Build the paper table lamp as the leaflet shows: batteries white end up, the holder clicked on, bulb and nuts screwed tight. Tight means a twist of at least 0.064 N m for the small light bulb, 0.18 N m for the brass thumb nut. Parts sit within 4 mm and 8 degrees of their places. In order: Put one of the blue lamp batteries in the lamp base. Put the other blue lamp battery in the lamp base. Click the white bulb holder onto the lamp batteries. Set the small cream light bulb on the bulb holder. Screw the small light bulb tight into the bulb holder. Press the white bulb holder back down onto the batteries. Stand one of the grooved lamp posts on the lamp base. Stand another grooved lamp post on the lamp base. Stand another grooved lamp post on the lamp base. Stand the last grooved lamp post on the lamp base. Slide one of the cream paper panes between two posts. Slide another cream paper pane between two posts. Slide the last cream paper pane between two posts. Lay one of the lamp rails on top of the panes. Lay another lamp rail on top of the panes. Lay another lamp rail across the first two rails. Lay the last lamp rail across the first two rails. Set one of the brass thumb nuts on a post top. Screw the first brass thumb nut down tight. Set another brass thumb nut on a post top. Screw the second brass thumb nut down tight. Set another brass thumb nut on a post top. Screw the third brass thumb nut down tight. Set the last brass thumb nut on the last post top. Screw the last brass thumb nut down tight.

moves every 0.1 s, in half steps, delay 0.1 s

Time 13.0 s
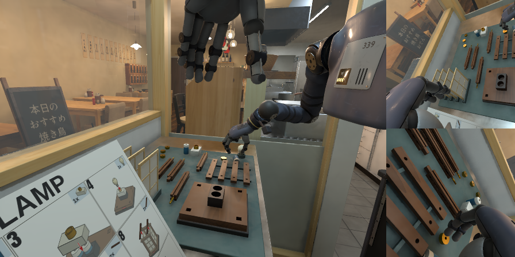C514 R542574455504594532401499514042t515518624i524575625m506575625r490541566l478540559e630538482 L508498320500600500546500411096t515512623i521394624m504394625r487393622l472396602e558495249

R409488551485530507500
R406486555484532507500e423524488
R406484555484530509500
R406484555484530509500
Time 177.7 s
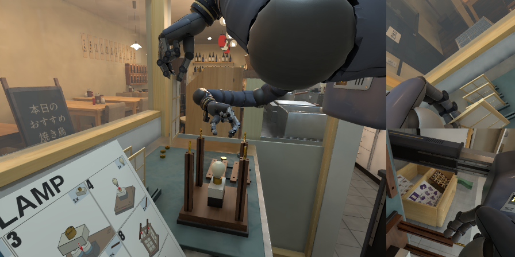C514 R523545418484549414598497480036t515521624i524572625m506573625r490540566l479539559e576521492 L487497374497600497599503488000t515461624i523447625m507447625r490458556l478458551e522488302

L595464488498504496500e508416468
L600474488500504496500e513418470
L603480489500506496500e516422473
L601486490500508496500e522420475
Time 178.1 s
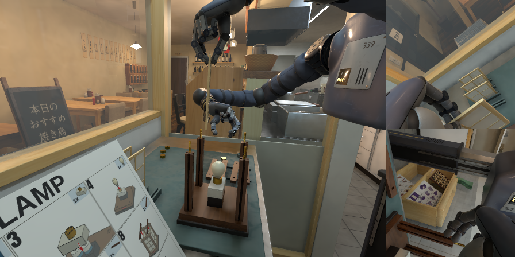C514 R523545418484549414598497480036t515521624i524572625m506573625r490540566l479539559e576521492 L508488372497600496599502486000t515461624i523447625m507447625r490458556l478458551e523469295

L591502497502512495500e522434479
L576522503503514497500e519450485
L545542508501514497500e515466489
L515548509501510497500e507490490
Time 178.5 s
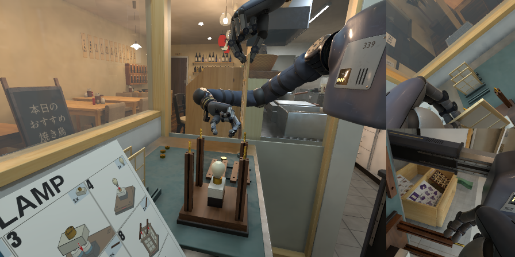C514 R523545418484549414598497480036t515521624i524572625m506573625r490540566l479539559e576521492 L528488371498600498598501478000t515461624i523447625m507447625r490458556l478458551e528455291

L502532504e501504493
L500512500t501483493i499507498r500499500
hold
hold
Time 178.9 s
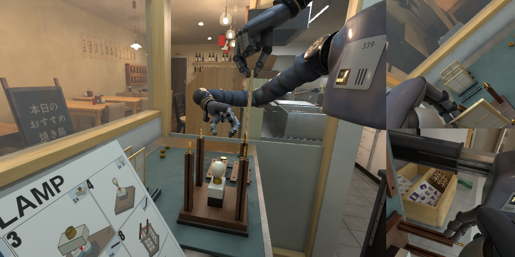C514 R523545418484549414598497480036t515521624i524572625m506573625r490540566l479539559e576521492 L530495372499600498597501474000t515461624i524447625m507447625r490458556l478458551e528454290

hold
hold
L500514500503502503500
L501530502506502508500
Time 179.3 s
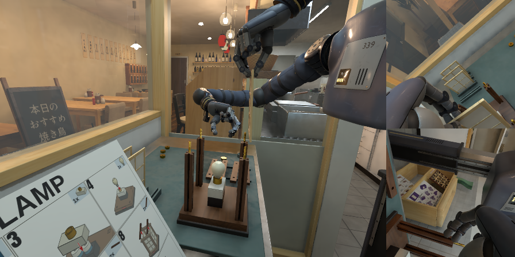C514 R523545418484549414598497480036t515521624i524572625m506573625r490540566l479539559e576521492 L530495372499600498596500474000t515461624i524447625m507447625r490457556l478458551e528454290

L500536500
L500532500
L500520500
hold
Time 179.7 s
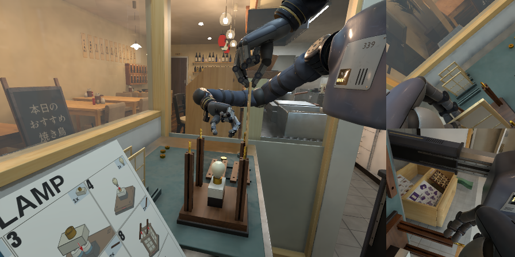C514 R523545418484549415598497480036t515521624i524572625m506573625r490540566l479539559e576521492 L530502372495600501596505473000t515461624i524447625m507447625r490457556l478458551e527458289

hold
hold
L501502497501500502500
L501504497503500503500
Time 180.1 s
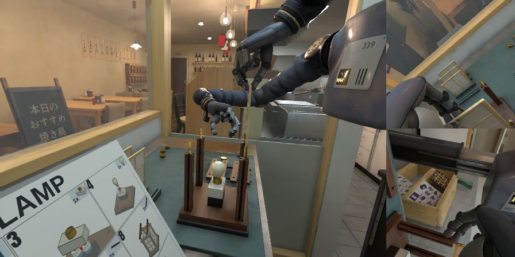C514 R523545418484549415598497480036t515521624i524572625m506573625r490540566l479539559e576521492 L530503372495600501596505473000t515461624i524447625m507447625r490457556l478458551e527458289

L502506499503500503500
L500508500
L500508500
L502506499
